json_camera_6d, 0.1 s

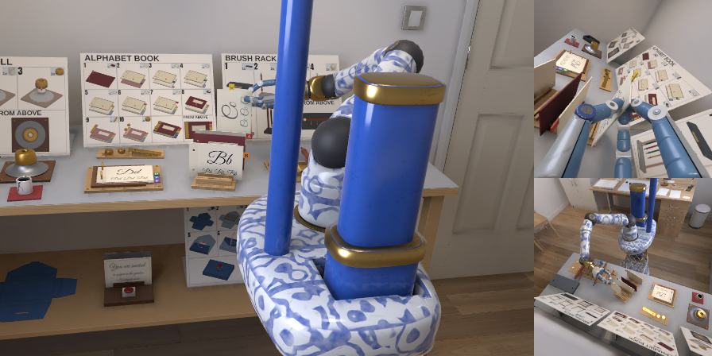R -54 -238 1688, -99 12 11, 5 -41 91, 0, tips 0 -8 146, 5 5 146, -5 5 145. Base. Camera 1476, 6 -91 -41
{"arm": {"position": [-0.054, -0.238, 1.688], "rotation": [-0.152, -0.905, -0.398, 0.049, -0.409, 0.911], "gripper": 0.000, "thumb": [0.000, -0.008, 0.146], "index": [0.005, 0.005, 0.146], "middle": [-0.005, 0.005, 0.145]}, "base": [0.000, 0.000, 0.000]}

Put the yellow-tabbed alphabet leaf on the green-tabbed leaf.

{"arm": {"position": [-0.059, -0.283, 1.670], "rotation": [-0.181, -0.909, -0.375, 0.074, -0.393, 0.917], "gripper": 0.027, "thumb": [0.000, 0.016, 0.131], "index": [-0.021, -0.012, 0.122], "middle": [0.021, -0.011, 0.123]}, "base": [0.000, 0.000, 0.000]}
